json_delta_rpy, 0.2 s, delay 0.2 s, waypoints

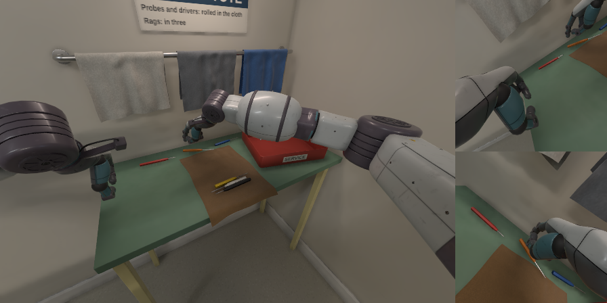R 921 -85 49, 9 4 -100, 93 36 9, 0, tips 44 95 117, 40 136 149, 7 50 80. L 682 182 96, 1 0 -100, -98 -20 -1, 10, tips 24 -37 133, 26 -80 135, 9 -54 93. Base. Head -17 33. Camera 266 -26 437, 80 -25 -54, -29 -96 0

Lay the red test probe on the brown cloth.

{"right": {"position": {"x": 24.4, "y": -91.1, "z": 10.0}, "rotation": {"roll": 0.0, "pitch": 0.1, "yaw": -0.3}, "thumb": {"thumb_x": 0.6, "thumb_y": -0.1, "thumb_z": 0.7}, "index": {"index_x": -0.3, "index_y": -0.8, "index_z": 0.7}, "middle": {"middle_x": 0.0, "middle_y": 0.1, "middle_z": 0.0}}, "left": {"position": {"x": 0.1, "y": -0.8, "z": 0.4}, "thumb": {"thumb_x": -0.1, "thumb_y": -0.1, "thumb_z": 0.0}, "index": {"index_x": 0.0, "index_y": 0.0, "index_z": -0.1}, "middle": {"middle_x": 0.0, "middle_y": 0.0, "middle_z": 0.1}}, "base": {"forward": 0.2, "left": 0.3, "turn_left": 0.0}, "head": {"pan": -0.1, "tilt": -0.4}}
